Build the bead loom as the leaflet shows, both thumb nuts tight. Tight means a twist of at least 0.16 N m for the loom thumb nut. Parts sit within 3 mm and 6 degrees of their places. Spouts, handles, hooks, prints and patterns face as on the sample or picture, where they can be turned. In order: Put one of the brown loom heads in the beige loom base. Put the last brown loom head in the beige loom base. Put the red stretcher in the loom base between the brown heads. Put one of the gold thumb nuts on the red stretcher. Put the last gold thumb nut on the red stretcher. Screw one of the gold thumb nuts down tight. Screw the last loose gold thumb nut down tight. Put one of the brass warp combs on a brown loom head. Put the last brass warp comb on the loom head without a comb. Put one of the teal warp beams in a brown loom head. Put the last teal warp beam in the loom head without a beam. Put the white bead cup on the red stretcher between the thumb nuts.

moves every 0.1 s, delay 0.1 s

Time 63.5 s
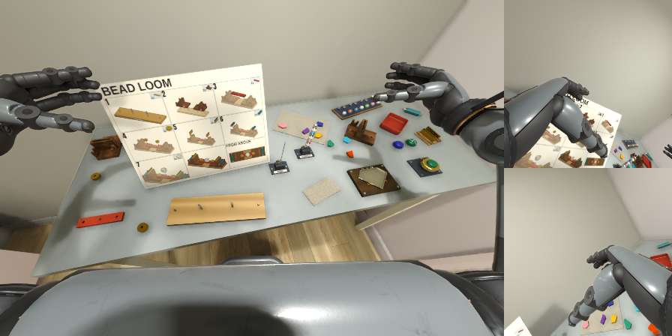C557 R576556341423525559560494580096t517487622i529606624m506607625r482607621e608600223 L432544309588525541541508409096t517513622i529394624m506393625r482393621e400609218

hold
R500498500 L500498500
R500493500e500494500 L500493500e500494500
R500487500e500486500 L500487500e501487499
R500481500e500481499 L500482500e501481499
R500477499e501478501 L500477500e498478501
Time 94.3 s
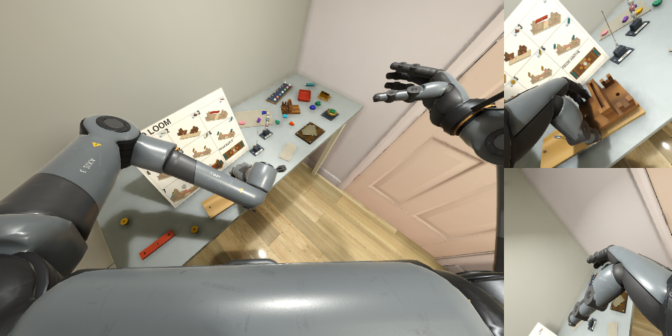C557 R576556341423525559560494580096t517487622i529606623m506607625r482607621e608600223 L494653335499600500559501419064t516491624i527411625m506410625r484418621e427569309

L500506500
L500506500
L500506500
L500506500
L500506500
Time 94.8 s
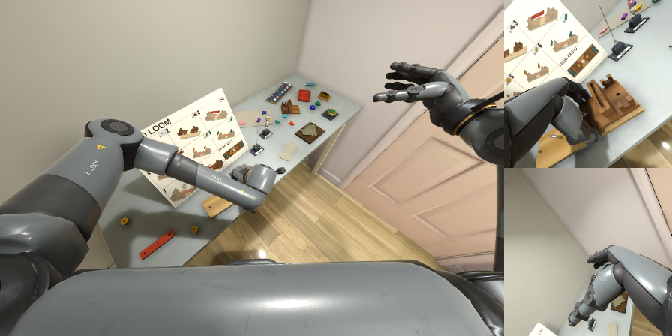C557 R576556341423525559560494580096t517487622i529606623m506607625r482607621e608600223 L494656335499600500559501419064t516491624i527411625m506410625r484418621e428571308

L500506500
L500507500500500500500
L500508500
L500500501500500500500
hold
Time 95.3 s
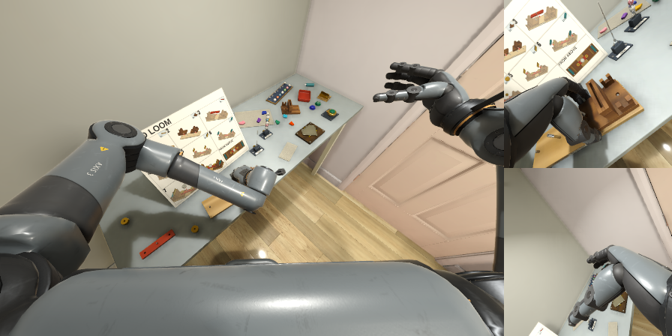C556 R576556341423525559560494580096t517487622i529606623m506607625r482607621e608600223 L494657335498600501559502419064t516491624i527411625m506411624r484418621e428572309

L500501501
hold
hold
hold
L500500500t504467494i499520499m499514499
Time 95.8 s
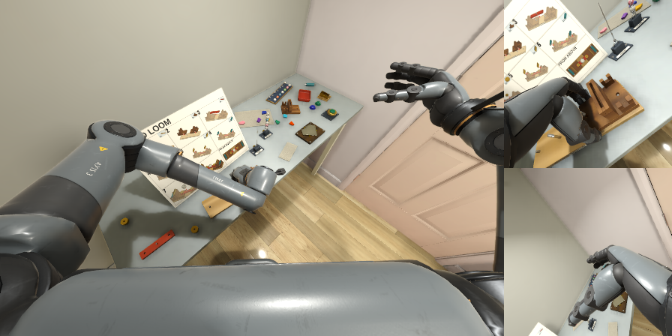C557 R576556341423525559560494580096t517487622i529606623m506607625r482607621e608600223 L494657335498600501559502419064t516491624i527411625m506410625r484418621e428571308

Lt502485499i499509500m500506500
Lt500501500i500499500m500500501
Lm500499500r500499500
Lt500501500i500498500m500498500r500498500
Lt500501500i500498500m500498500r500497500
Lt500503500i500496500m500496500r500495500
Lt501511499i501491500m500491499r499488500
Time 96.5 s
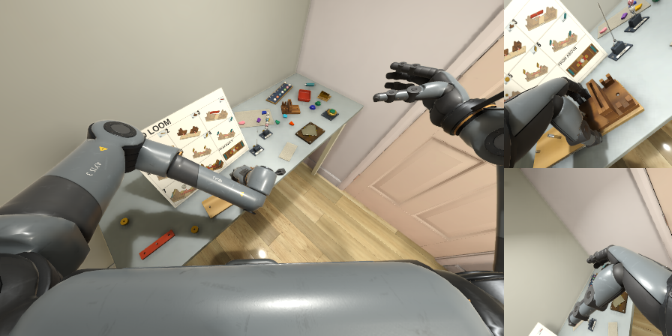C557 R576556341423525559560494580096t517487622i529606623m506607625r482607621e608600223 L494657335498600501559502419071t516495623i528407625m506407625r484415621e428571308

Lt501511500m500492500r499488500
Lt501507500i500496500m500496500
L500499500t500501500i500501500m500501500
L500495500i500504500m500503500
L500489500t500499500
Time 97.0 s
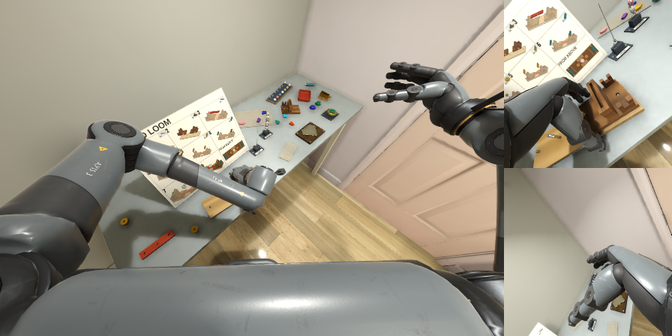C557 R576556341423525559560494580096t517487622i529606623m506607625r482607621e608600223 L494656335499600501559502419087t517504623i528401625m506401625r483403621e428571308

L498479502502502502500
L494470506505506504500
L486463514510511506500e487471503
L478459521515515508500e481464501
L473460525517518508500e477462497
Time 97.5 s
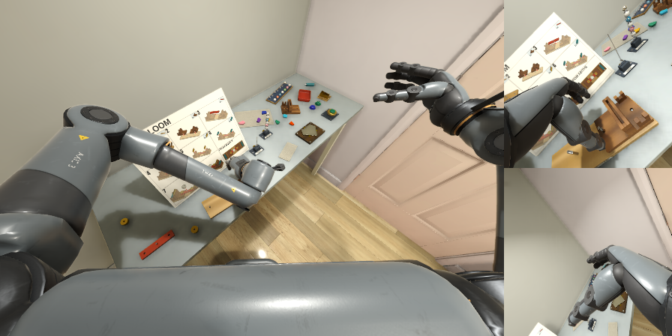C557 R576556341423525559560494580096t517487622i529606623m506607625r482607621e608600223 L489639341491598517545519413084t517504623i528404625m506402625r483403621e422559309

L471463527519519508500e473464493
Re500500500 L469464527520519506500e468467487
L467465526520518505500e464469481
L465463524519517503500e457476472
L462463520518517501500e446490458
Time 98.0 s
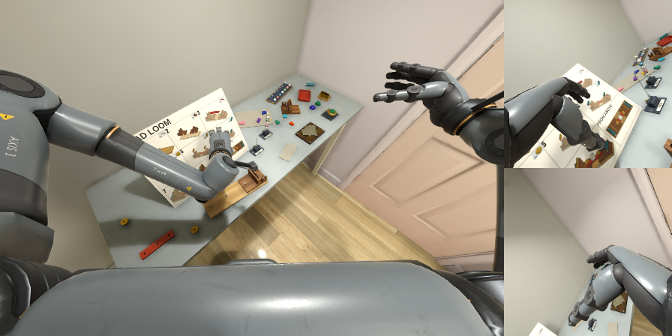C557 R576557341423525559559494580096t517487622i529606623m506607625r482607621e608600222 L472618356493584554511554417084t517504623i528404625m506402625r483403621e403542300

L459461513517515500500e444492448
L457459505515513500500e451490441
L458458496512511499500e459487435
L459459489510509499500
L460460482508507499500
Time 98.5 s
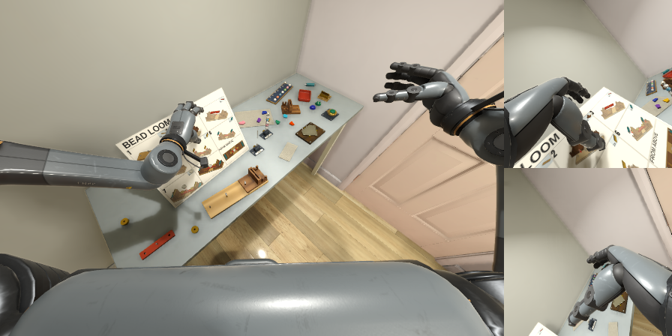C557 R576556341423525559559494580096t517487622i529606623m506607625r482607621e608600222 L452598358506569572493572431084t517504623i528404625m506402625r483403621e382537275

L461462477505505499500
L461463473503503499500
L462465471502502499500
L466470473
L471477477501500499500e515503437
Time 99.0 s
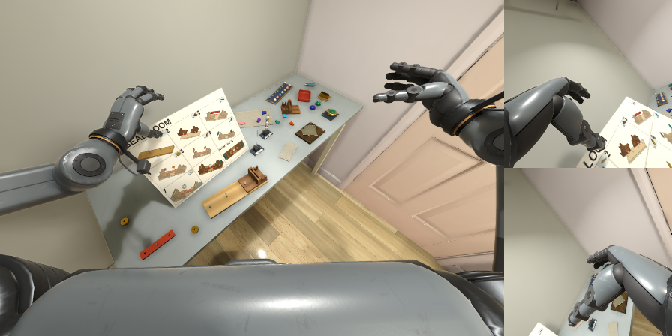C557 R576557341423525559559494580096t517487622i529606623m506607625r482607621e608600223 L431578345511564576489577437084t517504623i528404625m506402625r483403621e375530232

L478488484
L484497490500500500500
L491501496
hold
hold
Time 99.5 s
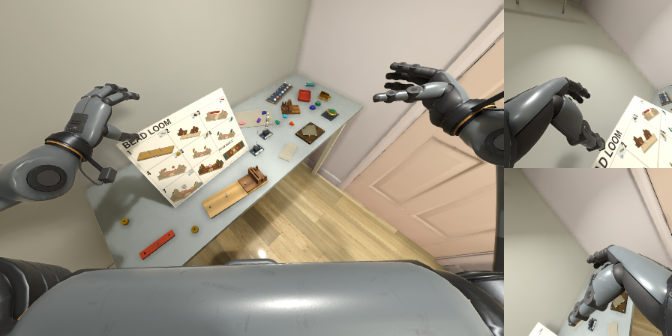C557 R576557341423525559560494580096t517487622i529606623m506607625r482607621e608600223 L422574338511564576489577437084t517504623i528404625m506402625r483403621e381532211

hold
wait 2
B500500498
B500500493
B500500484
B500500474
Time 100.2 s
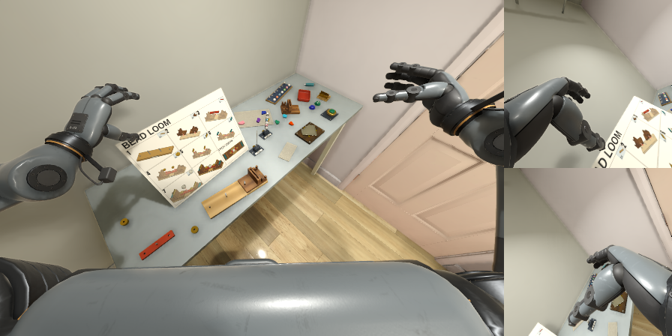C557 R576557341423525559560494580096t517487622i529606623m506607625r482607621e608600222 L422574338511564576489577437084t517504623i528404625m506402625r483403621e381532212

B500500465
R502500499 B500500458
L501500500 B500500451
L501500500 B500500444
B500500439
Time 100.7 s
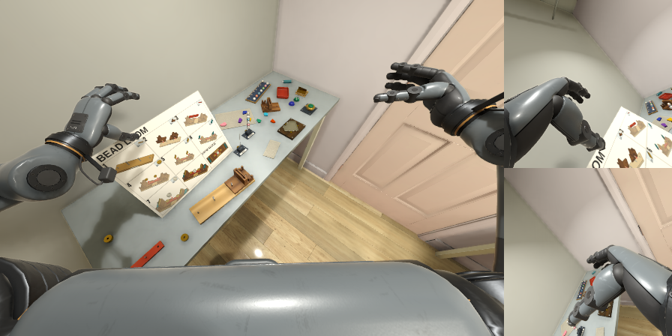C557 R576556341423525559560494580096t517487622i529606623m506607625r482607621e608600220 L422574338511564576489577437084t517504623i528404625m506402625r483403621e380532214

B500500434
L501499500 B500500429
B500500424
R501500499 L501500500 B500500420
B500500418
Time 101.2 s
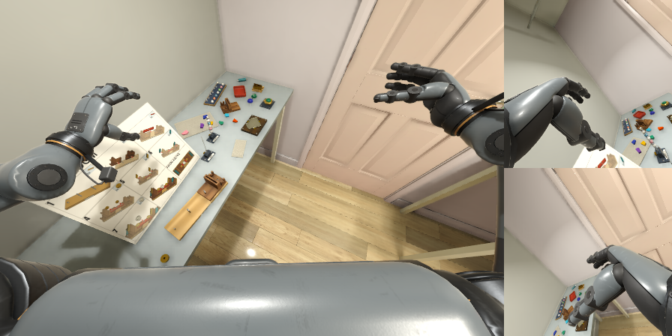C557 R576557341423525559560494580096t517487622i529606623m506607625r482607621e608600219 L422574338511564576489577437084t517504623i528404625m506402625r483403621e380531215

L500500500 B500500416
B500500417
B500500417
B500500418
B500500420
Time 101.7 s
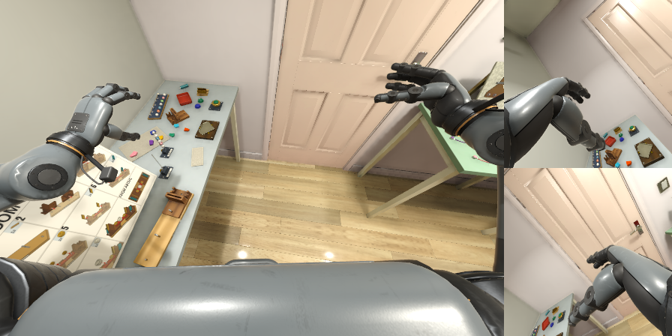C557 R576557341423525559560494580096t517487622i529606623m506607625r482607621e608600219 L422574338511564576489577437084t517504623i528404625m506402625r483403621e380531215

B500500424
B500500428
B500500433
B500500438
B500500445
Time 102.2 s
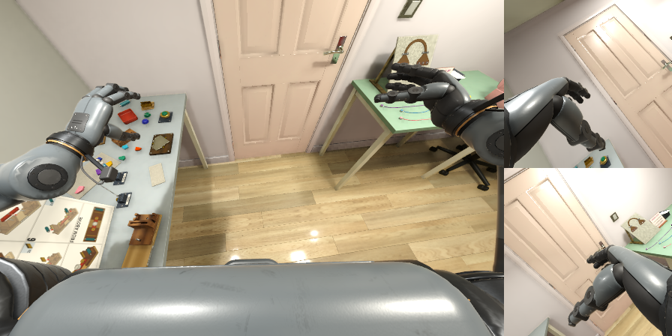C557 R576557341423525559560494580096t517487622i529606623m506607625r482607621e608600222 L422574338511564576489577437084t517504623i528404625m506402625r483403621e380531212

R499500501 B500500451
L499500499 B500500459
B500500467
B500500475
R499499500 L499500500 B500500483
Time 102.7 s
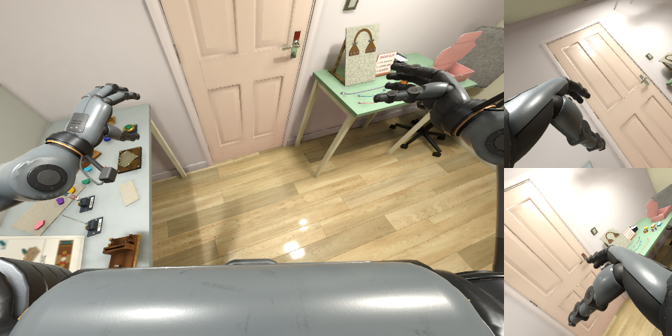C557 R576557341423525559560494580096t517487622i529606623m506607625r482607621e608600222 L422574338511564576489577437084t517504623i528404625m506402625r483403621e380531212

R498499500 L499500500 B500500491
B504500498
R499500500 B513500501
B526500501
B539500501
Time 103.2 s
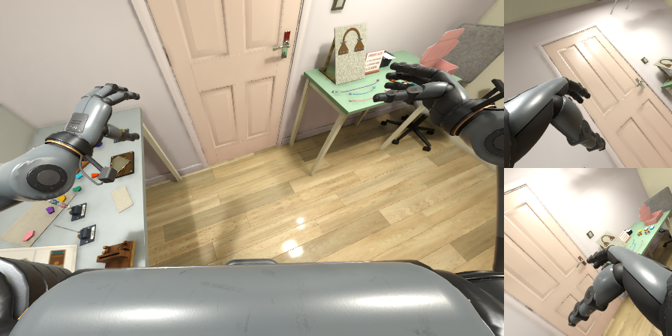C556 R576556341423524559560494580096t517487622i529606623m506607625r482607621e608600224 L422574338511563577489577438084t517504623i528404625m506402625r483403621e380532213

B549500500
L500502505 B557500500
B561500500
B564500500
B562500500
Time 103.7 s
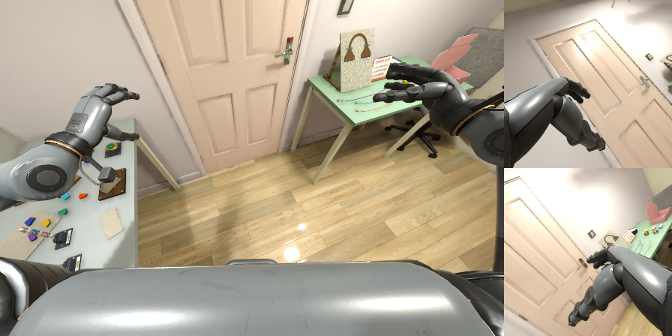C557 R576557341423525559560494580096t517487622i529606623m506607625r482607621e608600226 L422574338511564576489577437084t517504623i528404625m506402625r483403621e380532214

B558500500
B550500500
B541500500
B529500500
B516500500
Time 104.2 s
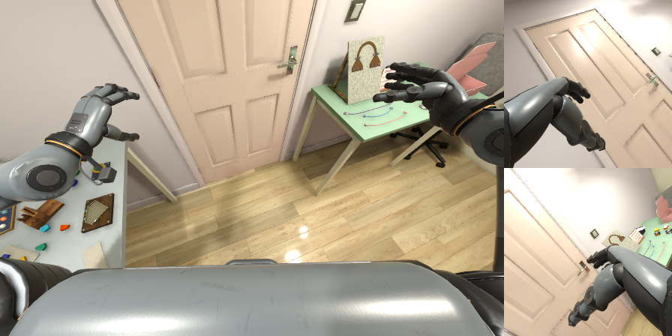C557 R576557341423525559559495580096t517487622i529606623m506607625r482607621e608600221 L422575337511564576489577437084t517504623i528404625m506402625r483403621e381531210

B505500501
B499500505
B499500511
B500500518
B500500524
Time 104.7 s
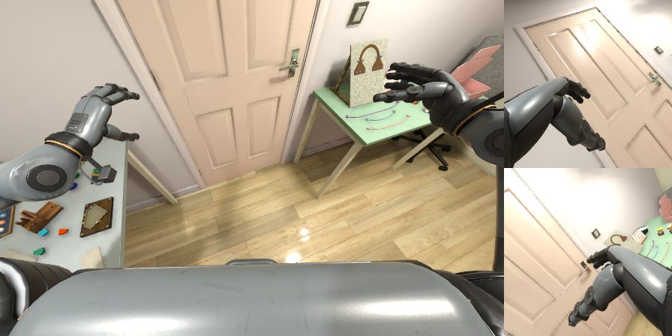C556 R576556341423524559560494580096t517487622i529606623m506607625r482607621e608600224 L422574338511564576489577437084t517504623i528404625m506402625r483403621e380532211

R499501503 L499501502 B500500529
B500500534
L499499498 B500500539
B500500544
R499500501 L499500500 B500500548
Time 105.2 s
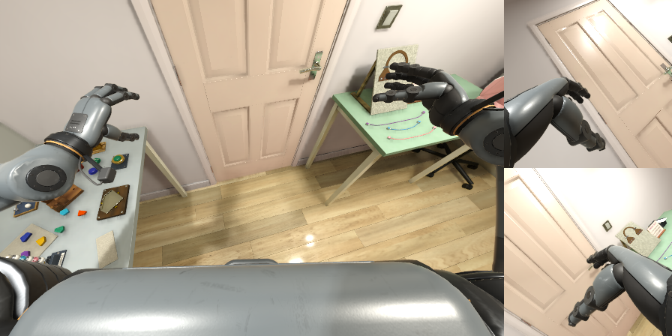C557 R576557341423525559560494580096t517487622i529606623m506607625r482607621e608600225 L421574338511564576489577437084t517504623i528404625m506402625r483403621e381532209

B500500553
B500500558
B500500562
B500500566
B500500570
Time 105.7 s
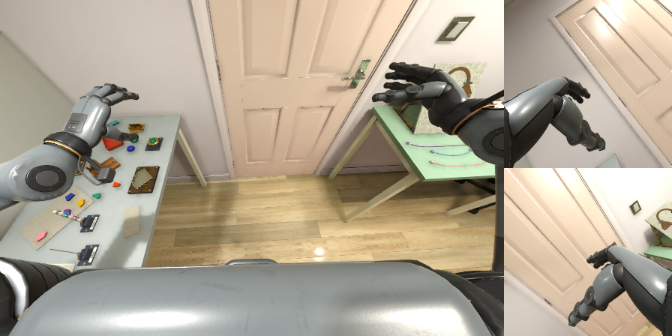C557 R575557341423525559560494580096t517487622i529606623m506607625r482607621e608600223 L421574338511564576489577437084t517504623i528404625m506402625r483403621e381532210

L500500500500499500500 B500500574
B500500576
B500500579
L499500499 B500500581
B500500584
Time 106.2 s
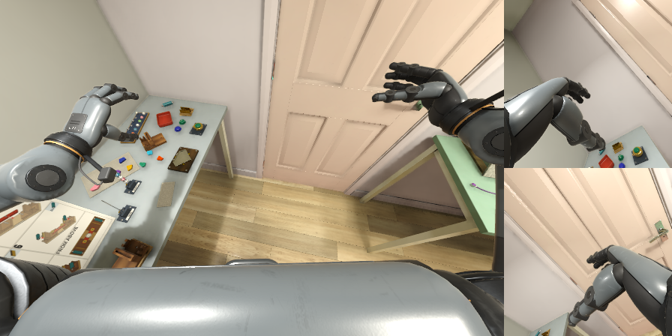C557 R575557341423525559560494580096t517487622i529606623m506607625r482607621e608600226 L421574338510564576490577437084t517504623i528404625m506402625r483403621e381531207

R499500500 B500500585
B500500586
B500500586
B500500587
B500500588
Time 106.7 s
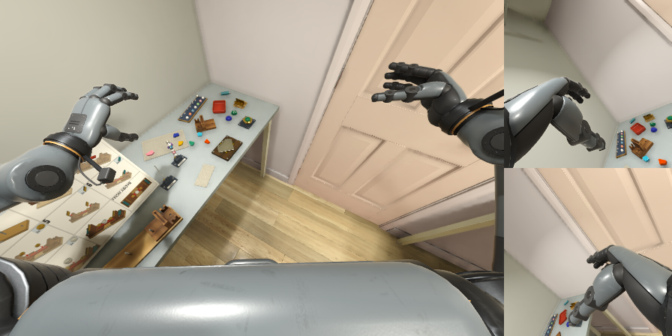C557 R575557342423525559559494580096t517487622i529606623m506607625r482607621e608600226 L421574337510564576490577437084t517504623i528404625m506402625r483403621e381532206

B500500587
B500500585
B500500584
B500500583
B500500581
